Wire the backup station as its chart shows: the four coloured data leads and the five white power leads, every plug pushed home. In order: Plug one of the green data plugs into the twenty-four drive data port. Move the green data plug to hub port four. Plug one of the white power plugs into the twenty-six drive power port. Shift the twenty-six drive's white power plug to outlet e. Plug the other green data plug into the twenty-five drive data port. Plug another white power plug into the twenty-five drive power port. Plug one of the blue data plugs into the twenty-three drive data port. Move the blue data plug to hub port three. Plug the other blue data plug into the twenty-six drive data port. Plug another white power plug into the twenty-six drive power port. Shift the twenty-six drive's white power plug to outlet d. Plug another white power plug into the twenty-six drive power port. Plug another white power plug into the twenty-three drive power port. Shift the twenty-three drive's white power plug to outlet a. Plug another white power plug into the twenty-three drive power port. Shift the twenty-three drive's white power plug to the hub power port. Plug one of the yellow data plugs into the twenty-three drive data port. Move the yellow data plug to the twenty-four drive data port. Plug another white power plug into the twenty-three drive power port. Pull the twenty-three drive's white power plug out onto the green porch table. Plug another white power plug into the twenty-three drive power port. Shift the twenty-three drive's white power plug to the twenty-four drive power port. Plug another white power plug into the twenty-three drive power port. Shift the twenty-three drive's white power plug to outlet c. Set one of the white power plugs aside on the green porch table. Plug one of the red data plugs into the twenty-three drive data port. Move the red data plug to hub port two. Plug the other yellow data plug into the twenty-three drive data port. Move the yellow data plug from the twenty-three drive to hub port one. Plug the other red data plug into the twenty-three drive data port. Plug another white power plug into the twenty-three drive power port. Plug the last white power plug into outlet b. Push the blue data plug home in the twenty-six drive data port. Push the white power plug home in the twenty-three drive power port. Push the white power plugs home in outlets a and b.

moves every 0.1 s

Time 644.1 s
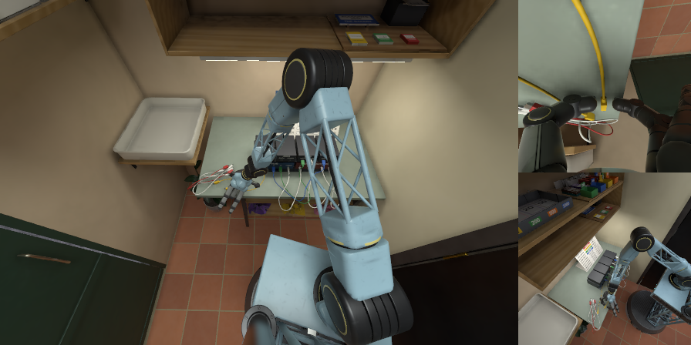C557 R459721369445584501486492401024t500476658i530625657m500522660r470624657e530555348

hold
hold
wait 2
R503499500
R506499499
R507499499
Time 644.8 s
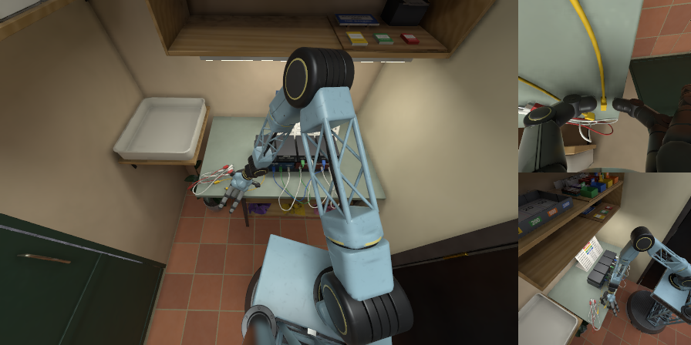C557 R460721369445584501486491401024t500476658i530625657m500522660r470624657e531554348

R506500499
R504500500
hold
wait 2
Rt500504500m500496500
Rt500505500m500495500
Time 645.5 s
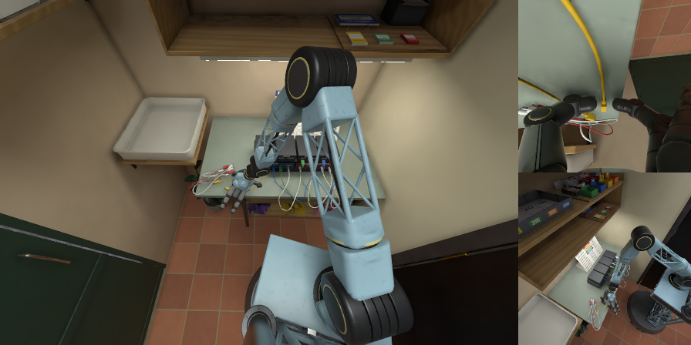C557 R462721369445584500486491401023t500476658i530625657m500522660r470624657e531554348

Rm500495500
Rt500504500m500495500
Rt500503500m500495500
Rt500503500m500495500
Rt500504500m500495500
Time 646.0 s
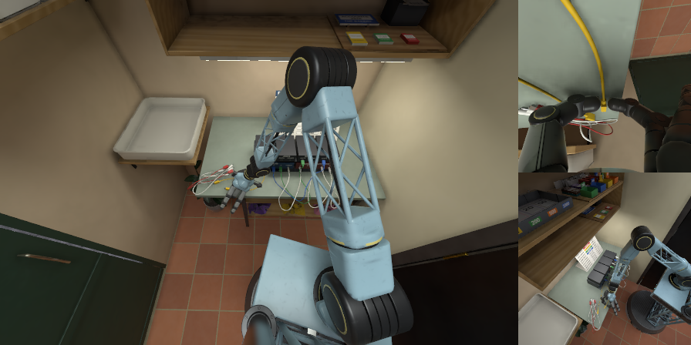C557 R462721369445584500486491401009t500482658i530625657m500514660r470624657e531554348

Rt500504500m500495500
Rt500504500m500495500
Rt500505499m500495500
R500500499t500505499
R500501499t500503497i500499501m500494496r500499501
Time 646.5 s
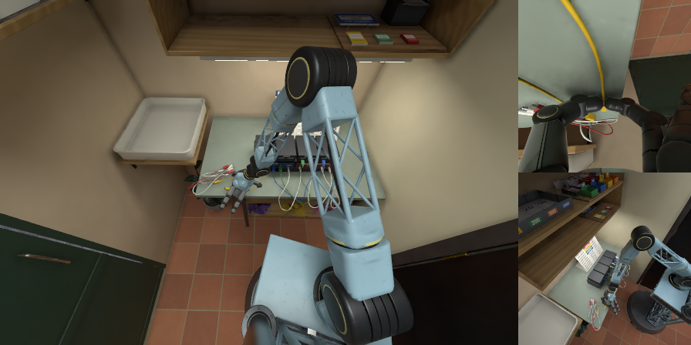C557 R462721369445584501486491401001t500486659i530625657m500510661r470624657e531554348

Rt500510492i500494505m500483488r500495504
R500501500t500517487i500493506m500473479r500493506
Rt500519486i500492506m500471477r500493506
Rt500520486i500492506m500471479r500492506
Ri500492506m500476483r500492506
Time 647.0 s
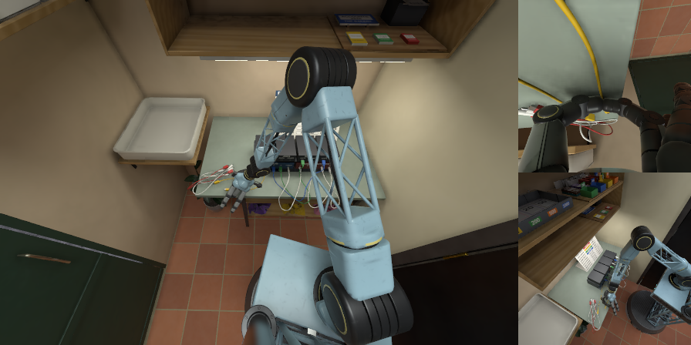C557 R462721368445584500486491401000t500487657i530616664m500504656r470617664e531554348

Ri500492505r500492506
Ri500492505m500475483r500492505
R500498500t500519487i500492505r500492505
R500496500i500492505
R500492500i500492505r500493504
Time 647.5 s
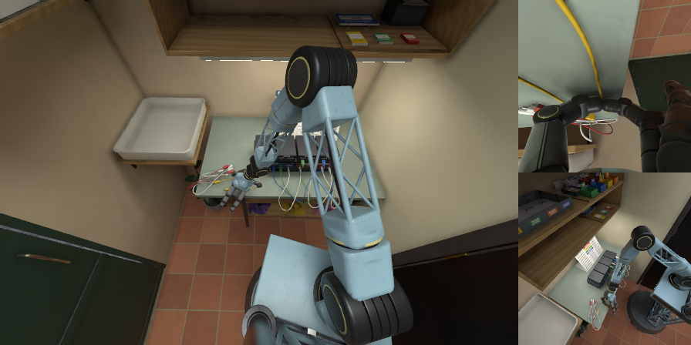C557 R462720369445584501486491401000t500487658i530604672m500504657r470605671e532554348

R500487500i500492504m500474482
R500481500m500474481
R500477500r500497501
R500482500t500520486i500497501
R500490500r500498501
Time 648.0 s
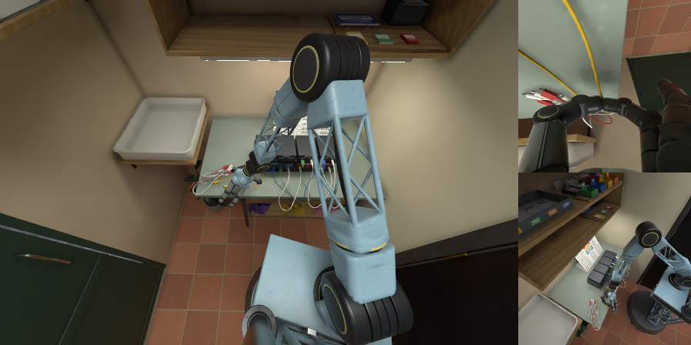C557 R462712369445584501486491401000t500487658i530596676m500504658r470598675e533547343

Rr500496501
hold
Rr500497501
Ri500514493r500515492
Ri500518490r500518490
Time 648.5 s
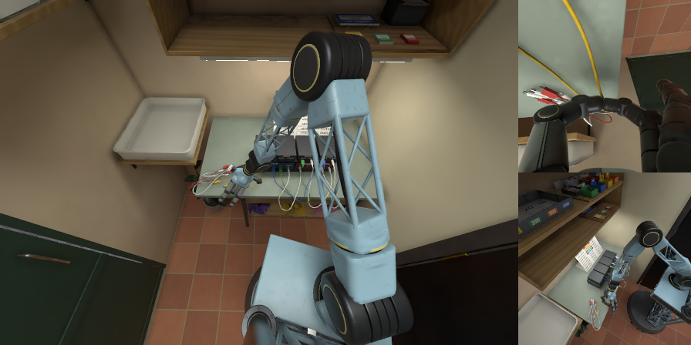C557 R462711369445584500486491401000t500487658i530601674m500504658r470601673e533546342

Ri500518489r500518489
Ri500517488r500517488
Ri500514489r500513490
Ri500511492r500510492
Ri500507494r500507495
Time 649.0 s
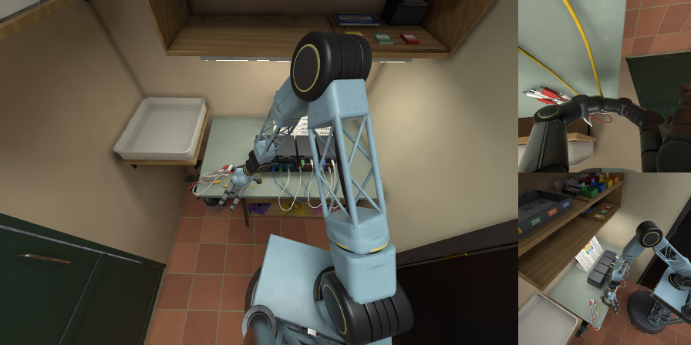C557 R462711369445584500486491401000t500487658i530624657m500504658r470623658e533546342

hold
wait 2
R501501500
R501503500
R502505501
R502506501
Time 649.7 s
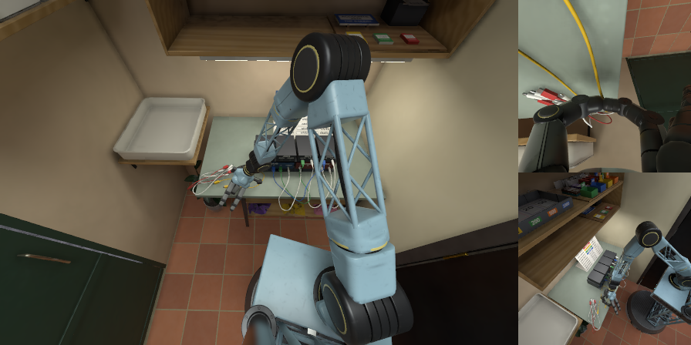C557 R462712369445584500486491401000t500487658i530626655m500504658r470626655e533547343

R502506501
R502506501
R502505501
R503505501
R503505501
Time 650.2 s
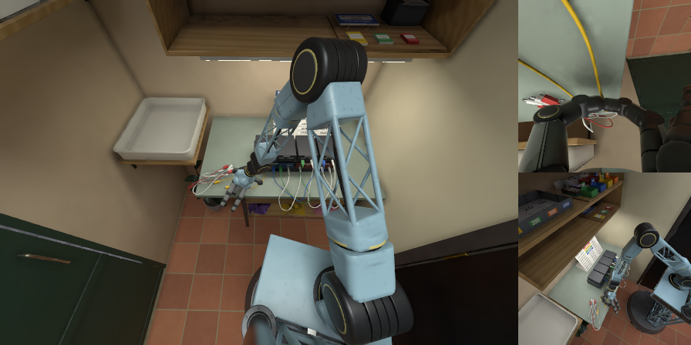C557 R463715369445584500486491401000t500487658i530626655m500504658r470626655e533549345

R502505501
R502505501
R501505501
R501505501
R500505500
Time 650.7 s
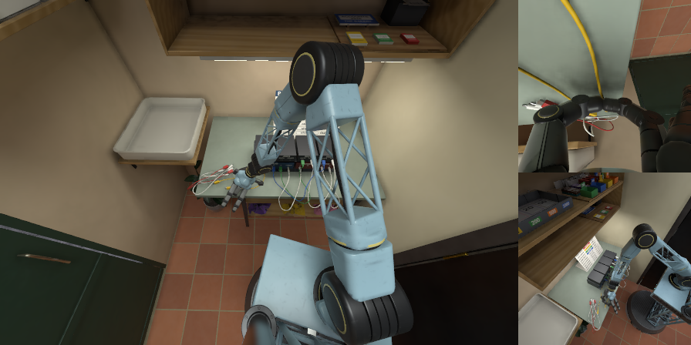C557 R464718370445584500486491401000t500487658i530626655m500504658r470626655e533552347

R500505500
R500504500
R501504500
R501505500
R500505500
